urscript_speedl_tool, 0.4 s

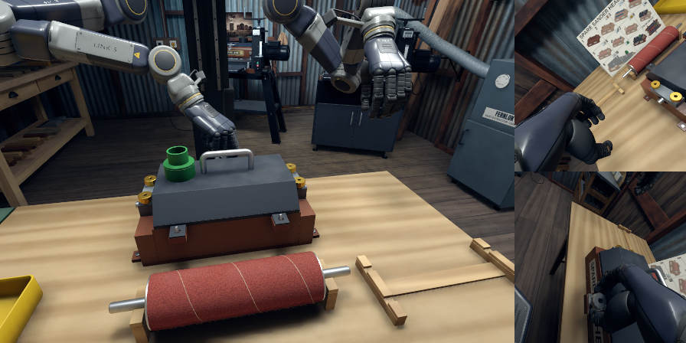R -91 290 599, -2 100 1, 94 2 -33, 27, tips 16 27 124, 24 68 125, 6 69 124, -10 43 56, -22 42 51. L 241 160 568, 0 100 0, -5 0 100, 37, tips 14 -21 124, 21 -73 125, 4 -73 125, -12 -74 122, -28 -76 109. Base. Camera 397, 0 48 88, 100 0 0

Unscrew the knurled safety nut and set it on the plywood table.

speedl(in_tool([-0.001, 0.002, -0.001, 0.01, 0.01, 1.96]), a=5) # right
rq_move(187) # right
set_thumb([0.000, 0.000, 0.000]) # right
set_index([0.000, 0.000, 0.000]) # right
set_middle([0.000, 0.000, 0.000]) # right
set_ring([0.000, 0.000, 0.000]) # right
set_little([0.000, 0.000, 0.000]) # right
speedl(in_tool([0.000, 0.000, 0.000, 0.00, 0.00, 0.00]), a=5) # left
rq_move(156) # left
set_thumb([0.000, 0.000, 0.000]) # left
set_index([0.000, 0.000, 0.000]) # left
set_middle([0.000, 0.000, 0.000]) # left
set_ring([0.000, 0.000, 0.000]) # left
set_little([0.000, 0.000, 0.000]) # left
set_base([0.000, 0.000, 0.000])
